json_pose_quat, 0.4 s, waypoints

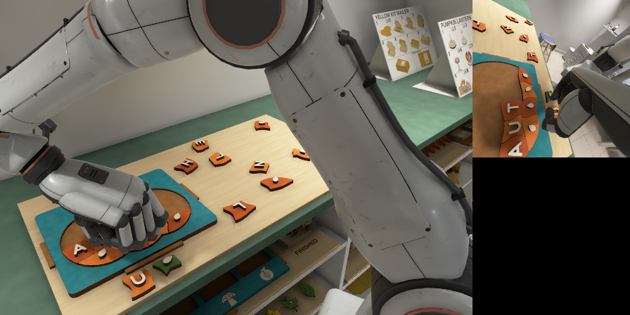R 515 28 867, -3 -3 -100, -85 -52 4, 11, tips 24 44 155, 25 90 156, 8 61 105, -14 57 94, -30 56 84. Base. Camera 110 336 1313, 43 -75 -50, -87 -49 -3
{"arm": {"position": [0.515, 0.028, 0.867], "rotation": [0.019, 0.872, -0.489, -0.005], "gripper": 0.011, "thumb": [0.024, 0.044, 0.155], "index": [0.025, 0.090, 0.156], "middle": [0.008, 0.061, 0.105], "ring": [-0.014, 0.057, 0.094], "little": [-0.030, 0.056, 0.084]}, "base": [0.000, 0.000, 0.000]}

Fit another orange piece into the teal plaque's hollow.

{"arm": {"position": [0.480, 0.054, 0.847], "rotation": [0.029, 0.971, -0.238, -0.002], "index": [0.025, 0.089, 0.156], "middle": [0.008, 0.062, 0.105]}}
